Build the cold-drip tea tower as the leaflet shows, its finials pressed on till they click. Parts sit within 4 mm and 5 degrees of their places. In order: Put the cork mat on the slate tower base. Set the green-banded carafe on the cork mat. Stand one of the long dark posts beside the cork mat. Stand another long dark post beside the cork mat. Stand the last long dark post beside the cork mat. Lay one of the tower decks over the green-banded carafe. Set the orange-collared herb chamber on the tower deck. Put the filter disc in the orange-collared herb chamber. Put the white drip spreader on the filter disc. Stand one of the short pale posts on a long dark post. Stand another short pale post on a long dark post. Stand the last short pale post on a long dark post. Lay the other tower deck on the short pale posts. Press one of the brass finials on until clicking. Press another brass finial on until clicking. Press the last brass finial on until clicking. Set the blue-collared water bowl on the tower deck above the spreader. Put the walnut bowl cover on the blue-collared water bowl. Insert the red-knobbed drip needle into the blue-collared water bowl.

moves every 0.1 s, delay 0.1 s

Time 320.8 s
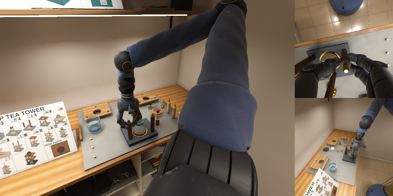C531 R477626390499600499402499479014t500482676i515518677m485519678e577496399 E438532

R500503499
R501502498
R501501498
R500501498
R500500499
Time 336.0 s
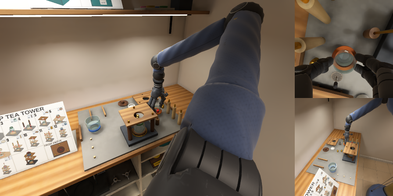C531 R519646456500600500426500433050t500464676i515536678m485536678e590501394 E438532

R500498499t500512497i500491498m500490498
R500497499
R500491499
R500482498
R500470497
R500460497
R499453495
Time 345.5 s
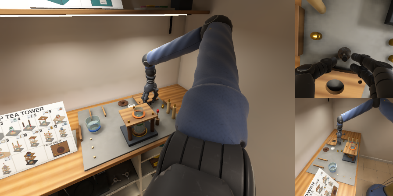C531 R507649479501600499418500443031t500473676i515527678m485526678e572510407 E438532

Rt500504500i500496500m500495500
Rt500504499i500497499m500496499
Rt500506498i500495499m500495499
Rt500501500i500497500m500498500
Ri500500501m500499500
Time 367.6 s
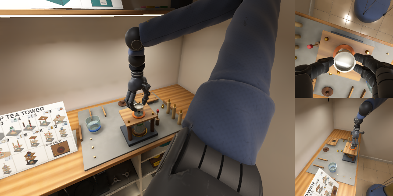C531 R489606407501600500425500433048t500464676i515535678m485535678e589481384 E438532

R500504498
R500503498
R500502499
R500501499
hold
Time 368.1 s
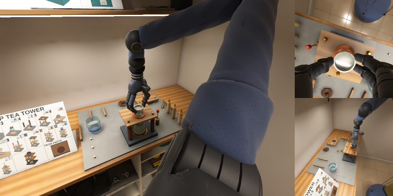C531 R489608407501600500425500433048t500464676i515535678m485535678e588483385 E438532

R500499498
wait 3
R501498499t500508498i500494499m500494499
Rt500503500i500498500m500498500
R500497498t500499500i500501500m500501500
R500495498t500498500i500502500m500502500
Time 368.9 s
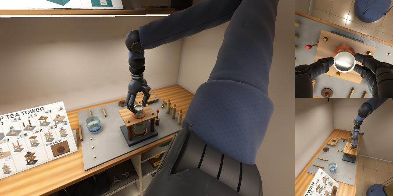C531 R489608407501600500425500433049t500464676i515535678m485535678e588483385 E438532

R500488499t500497500i500503500m500503500
R501481499t500496500i500504500m500504500
R503477500t500489500i500511500m500511500
R507477502
R517482509m500507500
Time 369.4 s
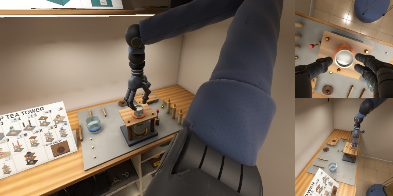C531 R489602408500600500425500433060t500458677i515540678m485541678e590479382 E438532

R527489515
R535494521499502500500
R540499524500505500500e519497483
R542502525501508500500
R543504525501510499500
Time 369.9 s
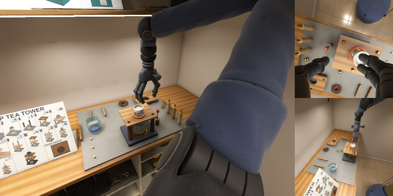C531 R504597417500600499423499436074t500451676i515548678m485547678e599477373 E438532

R542507524500510499500
R541509525500511499500
R541510525501512499500
R541512524501511499500
R541515523501510499500
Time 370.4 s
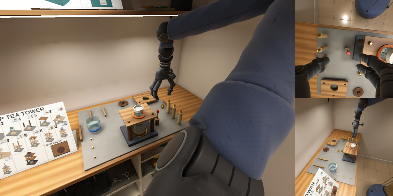C531 R527602432500600498412499453074t500451676i515548678m485547678e607478366 E438532

R539518523501509499500
R534522520501506500500
R529525517501504500500
R521525512
R513523507
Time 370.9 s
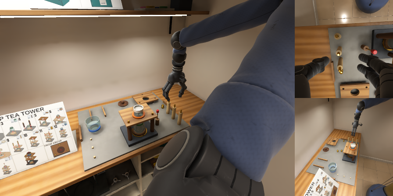C531 R547614444499600498406499466074t500451676i515548678m485547678e611483366 E438532

R505518503
R501513499
R500506498
hold
hold
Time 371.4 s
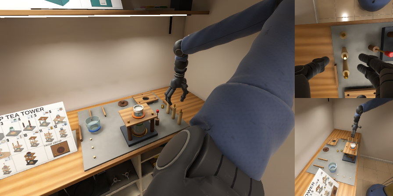C531 R550623446500600499406499466074t500451676i515548678m485547678e612487369 E438532

hold
hold
hold
R499499499
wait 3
R500510499t500508500i500492500m500492500
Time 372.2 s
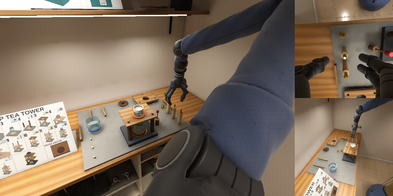C531 R550623446500600499406499466074t500451676i515548678m485547678e612487369 E438532

R500523499500500499500t500512500i500488500m500488500
R500528499t500512500i500488500m500488500
R500526498t500512500i500488500m500488500
R500520498501500500500t500512500i500488500m500488500
R500515498t500512500i500488500m500488500
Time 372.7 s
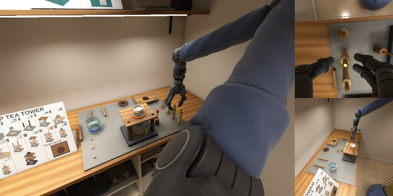C531 R550636446501600499406500466045t500466677i515533678m485533678e611492374 E438532

R500507498t500512500i500488500m500488500
Rt500501500i500499500m500499500
R500498499t500505499i500496499m500496499
Rt500503500i500496500m500497500
Rt500505500
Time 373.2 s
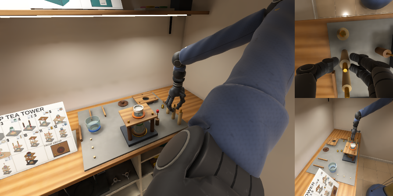C531 R550639446501600499406500466024t500477676i515523678m485523678e611494375 E438532

Rt500503500i500496500m500496500
Rt500502499i500498499m500499499
Rt500506497i500496498m500496498
R500497499t500510496i500493497m500494498
R500490499t500511496i500492497m500492498
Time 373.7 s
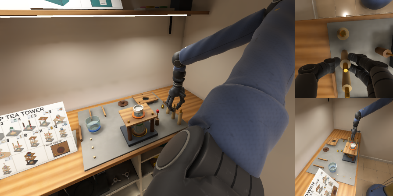C531 R550639446501600499406500466016t500481676i515519678m485519677e611494375 E438532

R500480498i500492497m500492497
R497467497t500510496i500491497m500491497
R493457496
R485452494t500511496i500491497m500490497
R477452492t500513495i500490497m500489496
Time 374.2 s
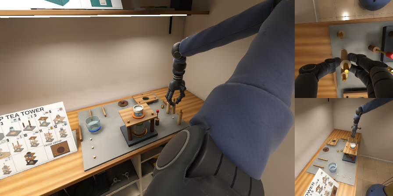C531 R548624445501600500406501466014t500482675i515518677m485519677e611488370 E438532

R468456490t500514494i500489496m500488496
R463460488
R460464487t500514494i500489496
R458467485
R456470485
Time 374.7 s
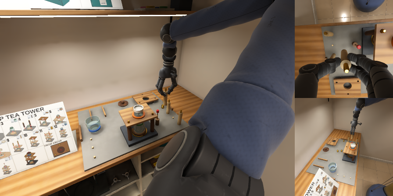C531 R529602440501600500406501466013t500482675i515518677m485519677e607480369 E438532

R455472484
R454475484
R453477484
R452480483
R451484483e472496517
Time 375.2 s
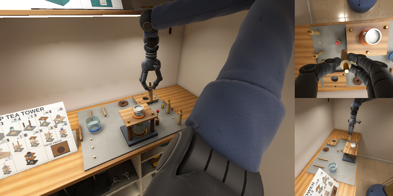C531 R504588431501600500406501466013t500482675i515518677m485519677e596477375 E438532

R454491484e472497517
R459498485e471491511
R470507488e474488505
R480514491e482496507
R490515495
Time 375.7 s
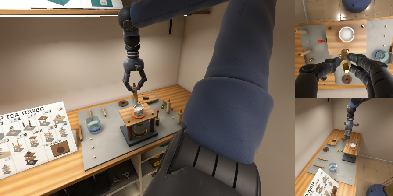C531 R483588424502600500406502466013t500482675i515518677m485519677e580471381 E438532

R497514499
R501508499
R501501498
hold
hold
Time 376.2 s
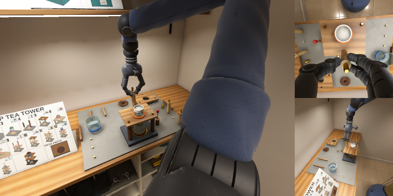C531 R481593424501600499406501466013t500482675i515518677m485519677e578473384 E438532

hold
hold
R501499499
hold
R501498498
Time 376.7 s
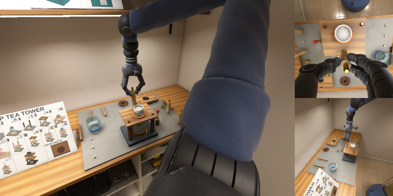C531 R481593424501600499406501466013t500482675i515518677m485519677e578473384 E438532

hold
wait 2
R500499499
R500500499500500501500
R500502499m500487495
R501503499500500502500
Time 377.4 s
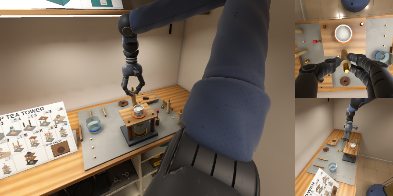C531 R481594424500600499406500466013t500482675i515518677m485519677e579474384 E438532

R501504499
R501504498500500502500
R500504498
R500504498
R500503499
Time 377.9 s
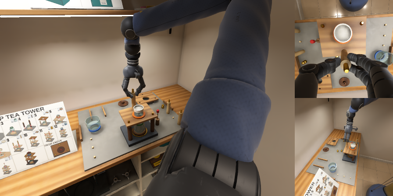C531 R481597424497600499406497466013t500482675i515518677m485519677e581477385 E438532

R500502499
R500501498
R501501498
R501501499
R500500499
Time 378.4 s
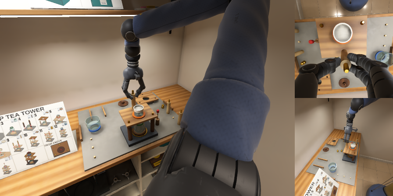C531 R481599424497600499406497466013t500482675i515518677m485519677e581478386 E438532

R500500499
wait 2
Rt500507498i500494499m500493498
R500498498t500499500i500499500m500499500
Rt500498500i500501500m500501500
R501496498t500498500i500503500m500503500
R501488499t500497500i500504500m500504500
R500477499t500492500i500509500m500509500
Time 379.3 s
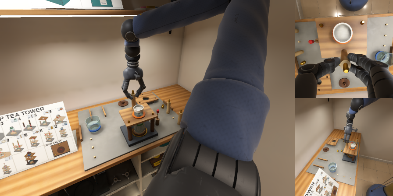C531 R481599424497600499406497466018t500480676i515519677m485520678e581478386 E438532

R500467498t500482500i500517500m500517500
R502463498t500477501i500522501m500521501
R508466502m500516500e501483485
R514473507
R525483514500500499500i500504500m500504500
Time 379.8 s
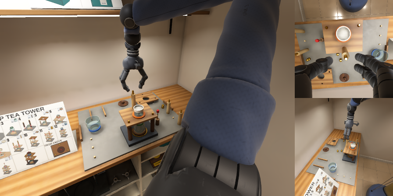C531 R482583425497600499406497466061t500457677i515540678m485541678e582470379 E438532

R535493520
R541500524
R544506525
R544511525
R544515524501500498500
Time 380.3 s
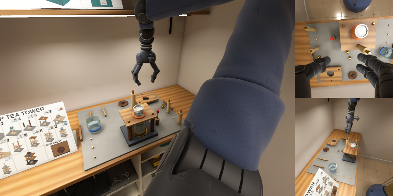C531 R501580436497600499406497466068t500454677i515544678m485545678e591470373 E438532

R543518523e507505499
R541521524501500498500
R540524523
R539527522
R537530520
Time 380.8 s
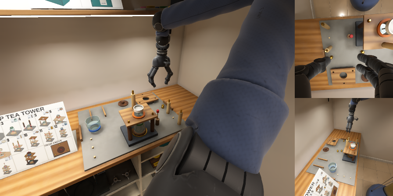C531 R524592450499600498406499466068t500454677i515544678m485545678e597474372 E438532

R533534518501500498500
R527538515
R521539512
R514537507
R508531503
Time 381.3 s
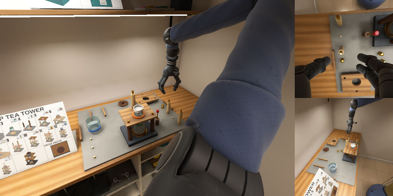C531 R540611460500600498406500466068t500454677i515544678m485545678e599482377 E438532

R503522500
R501514499
R500506499
hold
R500499498
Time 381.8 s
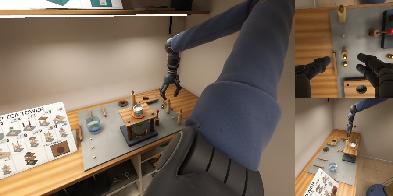C531 R542623462501600499406500466068t500454677i515544678m485545678e600488380 E438532

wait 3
R500498499
hold
hold
R500510498t500504500i500495500m500496500
R500522498t500512500i500488500m500488500
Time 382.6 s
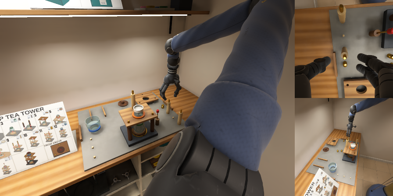C531 R542623462501600499406500466068t500454677i515544678m485545678e600488380 E438532

R500527498t500512500i500488500m500488500
R501525499501500500500t500512500i500487500m500488500
R500521498t500513500i500487500m500487500
R500514498t500513500i500487500m500488500
R500506498t500512500i500488500m500487500
